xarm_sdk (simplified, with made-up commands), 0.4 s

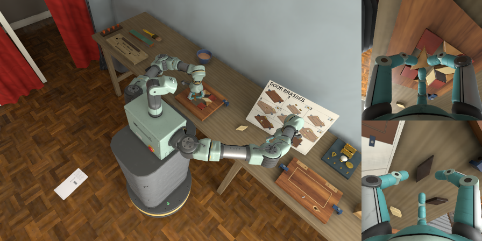R 541 -502 864, -1 0 -100, -99 -15 1, 61, tips 0 -39 141, 33 19 141, -33 20 141. L 437 88 876, 0 1 -100, 50 87 1, 22, tips 0 21 132, 16 -9 134, -15 -8 133. Base. Camera -337 -496 1995, 42 38 -83, 71 -70 4
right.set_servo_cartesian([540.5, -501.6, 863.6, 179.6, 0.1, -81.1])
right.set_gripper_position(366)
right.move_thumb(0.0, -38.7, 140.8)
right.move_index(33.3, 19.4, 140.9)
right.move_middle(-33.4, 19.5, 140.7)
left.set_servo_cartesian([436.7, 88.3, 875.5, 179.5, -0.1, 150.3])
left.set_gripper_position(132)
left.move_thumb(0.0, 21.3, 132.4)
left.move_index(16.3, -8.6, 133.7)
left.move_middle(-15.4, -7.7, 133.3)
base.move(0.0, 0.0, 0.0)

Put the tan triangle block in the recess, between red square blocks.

right.set_servo_cartesian([540.4, -516.2, 850.0, 180.1, 0.2, -81.7])
right.set_gripper_position(369)
right.move_thumb(0.0, -38.8, 140.8)
right.move_index(32.8, 19.2, 140.6)
right.move_middle(-32.7, 18.9, 141.0)
left.set_servo_cartesian([428.8, 67.1, 865.0, 179.8, 0.1, 150.2])
left.set_gripper_position(42)
left.move_thumb(0.0, 15.7, 128.5)
left.move_index(4.2, -3.3, 126.5)
left.move_middle(-4.1, -3.7, 126.8)
